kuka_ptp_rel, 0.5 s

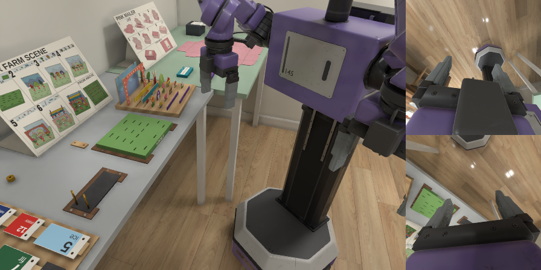R joints 135 27 65 107 99 94 -141, 423 -57 249, 0 0 -100, 0 100 0, 94. L joints 161 -15 -32 99 49 -87 -9, 463 363 305, 0 0 -100, 0 -100 0, 94. Torso joints 710. Base. Camera 826 453 595, -46 -66 -59, -82 57 0

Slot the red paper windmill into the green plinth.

R: PTP_REL {A1 -0.43, A2 -0.24, A3 -0.19, A4 -0.62, A5 -0.02, A6 -0.08, A7 -0.38}
L: PTP_REL {A1 -0.62, A2 0.31, A3 -0.03, A4 -0.64, A5 -0.10, A6 -0.07, A7 0.18}
SET_base({forward 12.7, left -0.2, turn_left -1.61})
